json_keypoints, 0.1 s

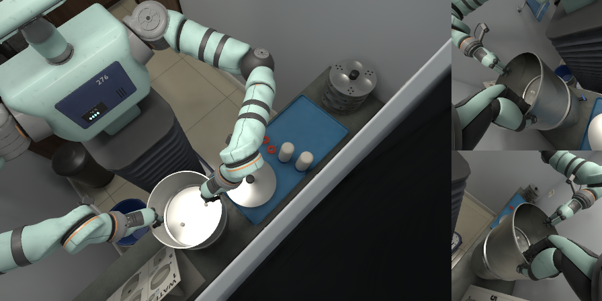R 397 -124 315, 5 -14 -99, 34 93 -11, 0, tips 14 35 104, 20 46 105, 4 46 105. L 463 59 317, 12 8 -99, 32 94 12, 0, tips 13 -33 104, 18 -44 106, 4 -46 105. Base. Camera 611 15 989, -31 20 -93, 68 73 -7
{"right": {"points": [390.2, -107.4, 434.0, 393.3, -133.4, 316.4, 400.1, -114.7, 314.2], "thumb": [13.6, 34.6, 104.2], "index": [20.0, 45.8, 105.5], "middle": [3.6, 46.3, 105.4]}, "left": {"points": [448.4, 49.0, 435.3, 466.5, 68.4, 317.9, 460.1, 49.6, 315.5], "thumb": [13.2, -33.4, 103.8], "index": [18.0, -43.7, 106.0], "middle": [4.2, -46.0, 105.1]}, "base": [0.0, 0.0, 0.000]}

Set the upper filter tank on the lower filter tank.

{"right": {"points": [390.6, -107.7, 431.6, 393.6, -133.8, 314.1, 400.4, -115.1, 311.8], "thumb": [14.6, 49.9, 97.9], "index": [16.8, 33.4, 100.4], "middle": [3.9, 41.3, 102.4]}, "left": {"points": [448.5, 49.5, 432.9, 466.8, 69.0, 315.5, 460.4, 50.2, 313.0], "thumb": [16.1, -50.8, 95.8], "index": [16.0, -25.1, 97.1], "middle": [4.2, -42.1, 103.5]}, "base": [0.0, 0.1, 0.000]}
